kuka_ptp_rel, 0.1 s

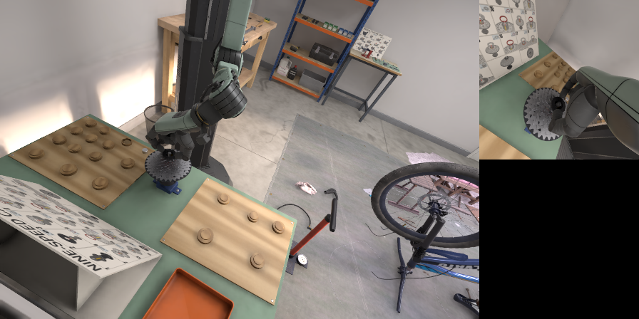R joints 26 14 91 -39 -112 94, 438 -312 149, 0 -1 -100, -68 -73 0, 19, tips 21 30 129, 23 82 131, 8 54 76, -14 52 67. Torso joints 820. Base. Camera 900 -448 637, -55 48 -68, 43 87 26

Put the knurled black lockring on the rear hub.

PTP_REL {A1 0.02, A2 -0.03, A3 0.07, A4 0.01, A5 0.00, A6 -0.03}
GRIP(4.2)
